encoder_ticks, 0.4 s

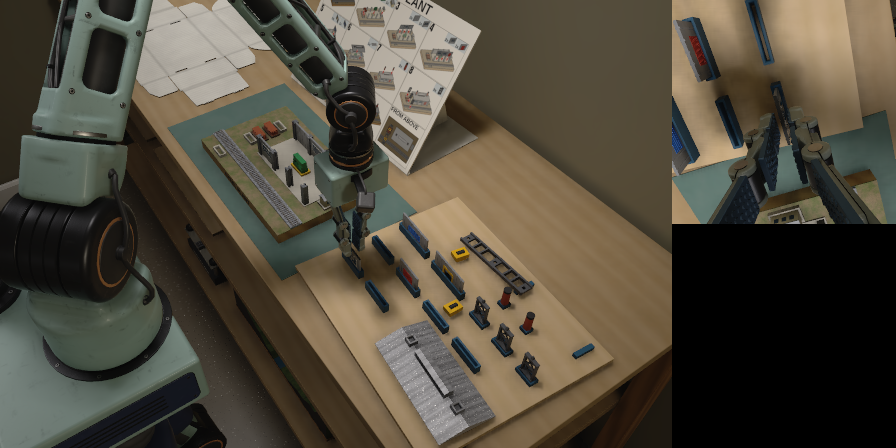R joints -44 41 -41 123 50 34 61, 421 59 76, 0 0 -100, -100 9 0, 12. Torso joints 424. Base. Camera 22 -524 871, 37 58 -73, 83 -55 -2
1549,2512,1577,3452,2614,2438,2742,12,424,0,0,2048

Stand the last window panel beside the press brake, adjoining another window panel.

1579,2537,1614,3448,2646,2411,2714,12,424,0,0,2048
